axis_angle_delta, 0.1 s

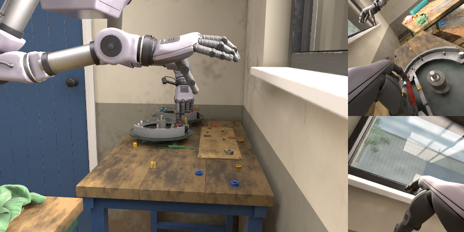R 381 -256 310, 70 26 -67, 71 -17 68, 96, tips 15 -12 123, 26 105 124, 5 106 125, -16 106 122, -40 102 103. L 254 302 91, 0 0 -100, -13 99 1, 39, tips 14 -5 124, 23 -74 126, 5 -45 63, -12 -42 56, -28 -40 51. Base. Camera 373 -973 346, -11 98 -19, 99 11 0

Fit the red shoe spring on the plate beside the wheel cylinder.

right position: 0.0 0.0 0.0; index: 0.0 0.0 0.0
left position: 0.1 -0.4 -0.3; rotation: -0.36 -0.45 -0.82 1.2; gripper: 2.4; thumb: 0.3 -1.9 -0.1; index: -0.2 1.9 -0.5; middle: 0.0 0.0 0.0; ring: 0.0 0.0 0.0; little: 0.0 0.0 0.0
base: 0.0 0.0 0.0
